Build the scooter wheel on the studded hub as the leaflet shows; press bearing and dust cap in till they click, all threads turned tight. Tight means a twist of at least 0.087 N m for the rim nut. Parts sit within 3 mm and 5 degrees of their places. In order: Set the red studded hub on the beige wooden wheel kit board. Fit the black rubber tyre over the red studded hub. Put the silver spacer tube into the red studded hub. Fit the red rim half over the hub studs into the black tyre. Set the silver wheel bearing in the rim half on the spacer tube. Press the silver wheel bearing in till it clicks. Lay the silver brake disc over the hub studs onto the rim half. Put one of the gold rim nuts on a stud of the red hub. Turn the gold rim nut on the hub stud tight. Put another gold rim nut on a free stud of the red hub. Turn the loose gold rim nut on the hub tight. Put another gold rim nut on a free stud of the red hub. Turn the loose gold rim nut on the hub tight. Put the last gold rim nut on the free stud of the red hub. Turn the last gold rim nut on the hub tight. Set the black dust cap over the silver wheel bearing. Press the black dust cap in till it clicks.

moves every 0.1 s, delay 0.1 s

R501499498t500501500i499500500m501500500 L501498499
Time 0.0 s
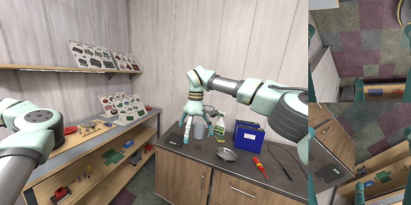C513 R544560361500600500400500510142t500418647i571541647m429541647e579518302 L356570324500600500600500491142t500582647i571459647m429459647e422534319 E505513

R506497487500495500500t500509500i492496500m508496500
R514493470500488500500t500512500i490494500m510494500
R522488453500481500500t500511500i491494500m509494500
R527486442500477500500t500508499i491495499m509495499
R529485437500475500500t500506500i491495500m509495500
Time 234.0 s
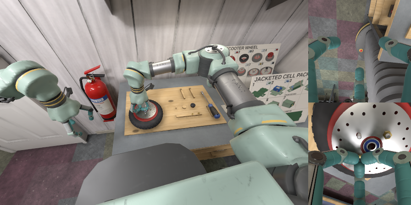C549 R482621342500600500516500401004t500490633i509506633m492505633e552548339 L422603309500600501570500571070t500543647i537479647m463479647e367543266 E487549

R503500500500582500500
R503499499500582500500
R503499499500582500500
R502499499500578500500
R502499499500559500500
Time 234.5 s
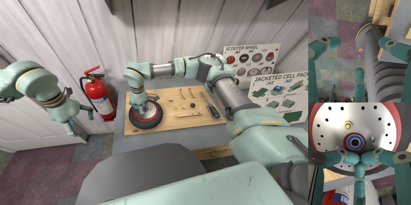C549 R482621342500600500423500436004t500490633i509506633m492505633e553555339 L422603309500600501570500571070t500543647i537479647m463479647e367543266 E487549

hold
hold
hold
hold
hold
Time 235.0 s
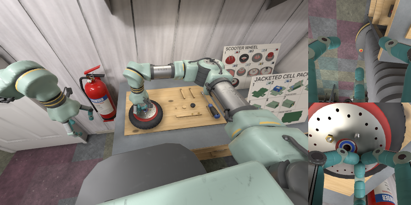C549 R482621342500600500402500482004t500490633i509506633m492505633e553559339 L422603309500600501570500571070t500543647i537479647m463479647e366543266 E487549

R502499499500506500500t500508494i490492492m511494490
R502499499500510500500t500503498i496497498m504498497
R502499499500505500500t500499500i501500500m499500500
R502499499500493500500t500498500i502501500m498501500
R502500499500470501500t500496500i504502500m497502500
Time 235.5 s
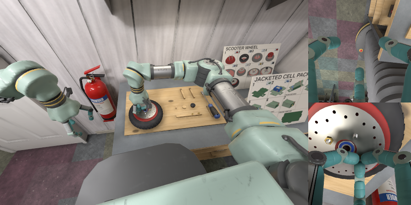C549 R482621342500600500401500489004t500490633i509506633m491505633e553560339 L422603309500600501570500571070t500543647i537479647m463479647e366543266 E487549

R501499499500448501500t500495500i505503500m496502500
R501499499500432500500t500495500i504502500m496502500
R501498500500424500500t500497500i502500500
R501499499500420500500
R501498499500419500500
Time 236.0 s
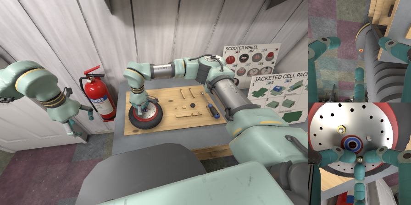C549 R482621342500600500424500435016t500484633i514509633m487507633e552555339 L422603309500600500570500571070t500543647i537479647m463479647e366543266 E487549

R501499499500419500500
R501498499500419500500
R501499499500419500500
R501499499500418500500
R501499499500418500500
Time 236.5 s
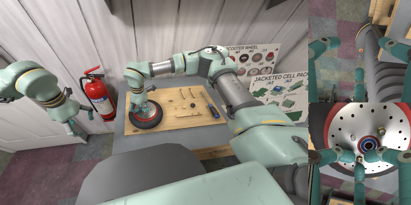C549 R482621342500600500518500402016t500484633i514508633m486508633e551548339 L422603309500600500570500571070t500543647i537479647m463479647e366543266 E487549

R501499499500418500500
R501498499500419500500
R502498499500419500500
R502498500500419500500
R502499499500419500500
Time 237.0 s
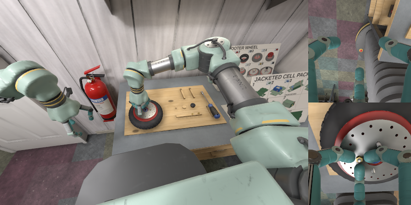C549 R482621342500600500594500466016t500484633i514508633m486508633e550542338 L422603309500600501570500571070t500543647i537479647m463479647e366543266 E487549

R501499499500419500500
R501499499500418500500
R501499499499418500500
R501499499500418500500
R501499499500419500500
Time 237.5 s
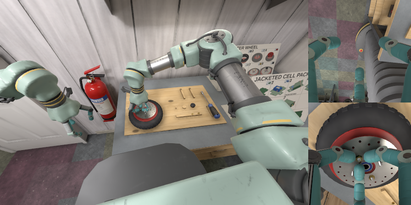C549 R482621342500600500576500565016t500484633i514508633m486508633e548537338 L422603309500600501570500571070t500543647i537479647m463479647e366543266 E487549

R502498499500419500500
R501498499500419500500
R501498499500422500500
R501499499500441500500
hold
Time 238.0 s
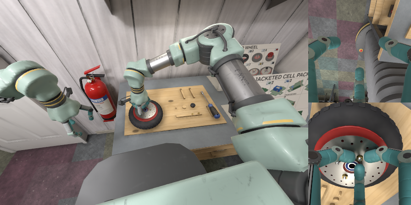C549 R482621342500600500474500597016t500484633i514508633m486508633e547533337 L422603309500600501570500571070t500543647i537479647m463479647e366543266 E487549

hold
hold
hold
hold
R501499499500496500500t500505500i496498500m504498500
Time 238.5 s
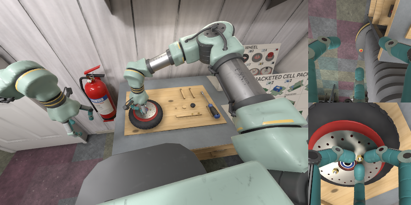C549 R482621342500600500454500589016t500484633i514508633m486508633e547533337 L422603309500600501570500571070t500543647i537479647m463479647e366543266 E487549

R501499499500492500500t500506500i495497500m505498500
R501499499500489500500m505498500
R501499499500491500500t500505499i495497499m505497499
R502499499500499500500t500500499m505497500
R502499500500512500500t500500499i499499499m501499499
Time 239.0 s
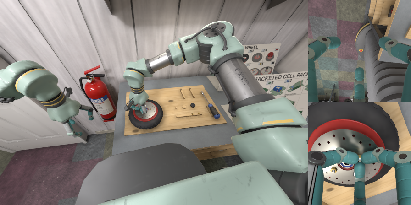C549 R482621342500600500446500584005t500490633i510506633m491505633e546532337 L422603309500600501570500571070t500543647i537479647m463479647e366543266 E487549

R502499499500534500500t500504497i495497496m505497496
R502500499500554500500
R502499499500569500500i494497496
R501499499500577500500i493496495m506497495
R501499499500580500500t500505497
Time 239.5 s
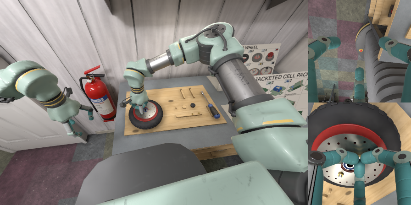C549 R482621342500600500485500599004t500490632i509505633m492505633e547533337 L422603309500600501570500571070t500543647i537479647m463479647e366543266 E487549

R501499500500581501500i492495494m507496494
R501499500500581501500
R501499500501582500500t500507496i491494493m509495493e505517503
R501499500501582500500i490494492m510495492
R501499500500582500500
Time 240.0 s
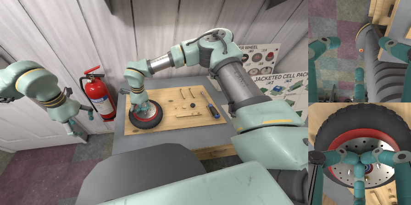C549 R482621342500600500583500555004t500490633i509505633m492504633e549539338 L422603309500600501570500571070t500543647i537479647m463479647e366543266 E487549

R502499500500582500500t500508495i489493491m511494491
R502499500500581500500
R502499500500582500500t500509494i488492490m512494490
R502499500500582500500t500510493i487492489m513493489
R502499500500582500500
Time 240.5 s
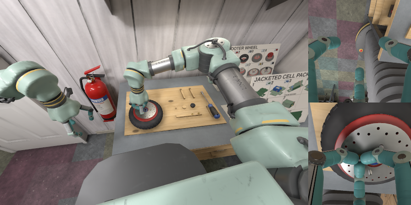C549 R482621342500600500594500465004t500490633i509505633m492504633e550543339 L422603309500600501570500571070t500543647i537479647m463479647e366543266 E487549

R502499500500581500500
R502499500500581500500
R502499499500581500500
R502499499500582500500
R502499499500582500500m514493488
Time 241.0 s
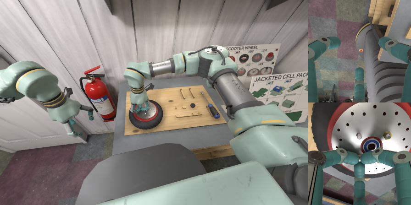C549 R482621342500600500516500401004t500490633i509505633m492505633e552549339 L422603309500600501570500571070t500543647i537479647m463479647e367543266 E487549

R502499499500582500500
R502499499500582500500
R502499499500581500500
R502499499500578500500
R502498499500558500500
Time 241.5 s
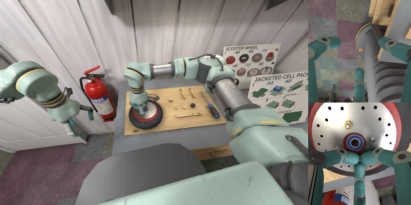C549 R482621342500600500422500437004t500490633i509505633m492505633e553556339 L422603309500600501570500571070t500543647i537479647m463479647e367543266 E487549

R502498499500536500500
hold
hold
hold
hold
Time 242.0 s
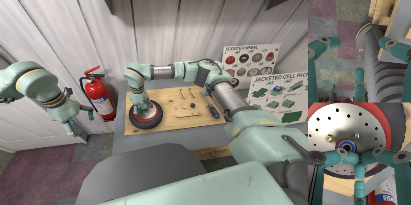C549 R482621342500600500401500483004t500490633i509506633m492505633e553560339 L422603309500600500570500571070t500543647i537479647m463479647e367543266 E487549

R502498498500505500500t500507495i490493491m511494491
R502498498500508500500t500502498i496497497m504498497
R502498498500504500500t500499500i501500500m499500500
R502499499500493500500t500498500i502501500m498501500
R501499499500471500500t500496500i504502500m497502500
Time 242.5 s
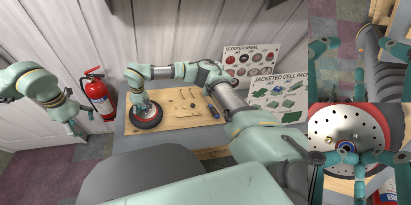C549 R483621342500600500401500490004t500490632i509506633m491505633e553561339 L422603309500600500570500571070t500543647i537479647m463479647e367543266 E487549

R501499499500450501500t500495500i505503500m496502500
R500499499500434501500t500496500m496502500
R501499499500427500500
R501498499500424500500
R501498499500423500500
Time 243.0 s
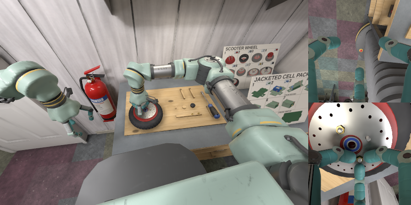C549 R482621342500600500429500430016t500484632i514508633m486508633e552555339 L422603309500600501570500571070t500543647i537479647m463479647e366543266 E487549

R501499499500423500500
R501499499500423500500
R501499499500423500500
R501499499500423500500
R501498499500423500500
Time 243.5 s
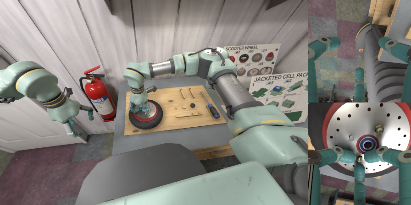C549 R482621342500600500510500400016t500484633i514509633m486508633e551549339 L422603309500600500570500571070t500543647i537479647m463479647e366543266 E487549

R501498499500423500500
R502498499500422500500
R502498499500422500500
R502499499500423500500
R501499499500423500500
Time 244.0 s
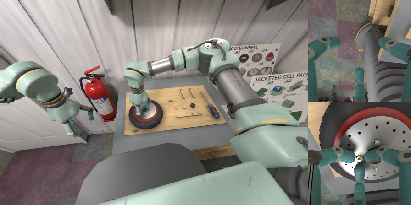C549 R482621342500600500589500454016t500484633i514509633m486508633e550543339 L422603309500600501570500571070t500543647i537479647m463479647e366543266 E487549

R501499499500423500500
R501499499500423500500
R501499499500422500500
R501499499500426500500
R501498499500444500500
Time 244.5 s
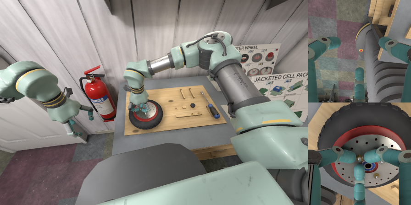C549 R482621342500600500587500549016t500484633i514509633m486508633e549538338 L422603309500600501570500571070t500543647i537479647m463479647e366543266 E487549

hold
R502499499
hold
hold
hold
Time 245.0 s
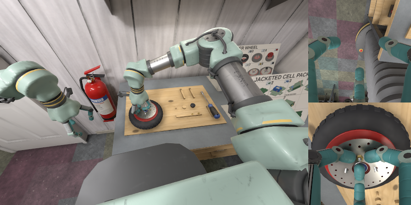C549 R482621342500600500554500584016t500484633i514509633m486508633e548536338 L422603309500600501570500571070t500543647i537479647m463479647e366543266 E487549

R501499499500496500500t500504500i496497500m504498500
R501498499500492500500t500505500i495497500m505497500
R501498499500490500500t500505500
R501498500500491500500t500505500i495497499m505497499
R501499499500499500500t500505500i495497499m505497499
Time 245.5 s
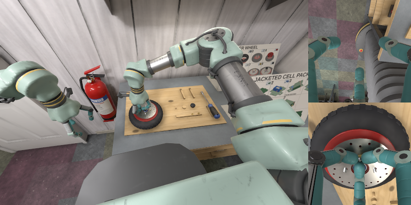C549 R482621342500600500548500588006t500489633i510506633m490505633e548536338 L422603309500600501570500571070t500543647i537479647m463479647e366543266 E487549

R501499500500511500500t500499500i499500500m503499500
R501499499500531500500t500507494i490494491m511495491
R501500499500550501500t500514487i481489480m519489480
R501499499500563501500t500516487i479488479m521489479
R501499499500570501500t500515488i481488481m520489480
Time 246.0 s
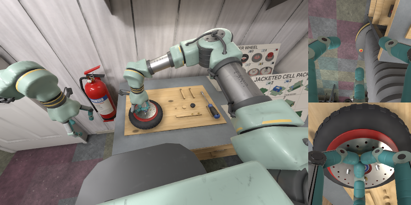C549 R482621342500600500570500571004t500490633i509505633m491504633e548537338 L422603309500600501570500571070t500543647i537479647m463479647e366543266 E487549

R502499499500573500500t500516486i479487478m522488477
R502499499500574500500t500518484i477486475m524487474
R502499499500574500500t500520482i475485472m525486471
R502499499500574500500
R502499499500574500500
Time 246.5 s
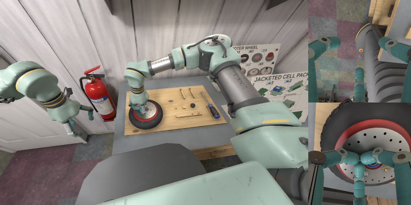C549 R482621342500600500599500486004t500490633i509505633m491504633e550541338 L422603309500600501570500571070t500543647i537479647m463479647e366543266 E487549

R502499499500574500500
R502499499500574500500
R502499499500574500500
R501499499500574500500
R501499499500574500500
